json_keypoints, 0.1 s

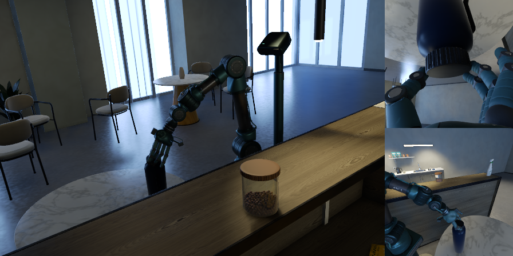R 245 -454 1042, 27 -52 -81, 90 44 1, 60, tips 0 -42 144, 35 77 145, 12 40 147, -12 32 145, -35 77 145. Camera 1666 29 1671, -93 -18 -32, -16 98 -8
{"arm": {"points": [212.4, -391.6, 1139.6, 208.8, -471.7, 1041.7, 280.7, -436.2, 1042.9], "thumb": [0.0, -42.3, 143.8], "index": [34.5, 77.4, 145.0], "middle": [11.5, 39.8, 146.8], "ring": [-11.5, 32.5, 145.4], "little": [-34.5, 77.5, 145.0]}}

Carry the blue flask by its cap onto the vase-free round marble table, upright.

{"arm": {"points": [206.7, -394.0, 1136.7, 208.7, -468.7, 1037.2, 267.6, -439.7, 1038.3], "thumb": [0.0, -15.5, 138.1], "index": [34.5, 77.5, 145.0], "middle": [11.5, 14.9, 141.9], "ring": [-11.5, 15.4, 142.7]}}
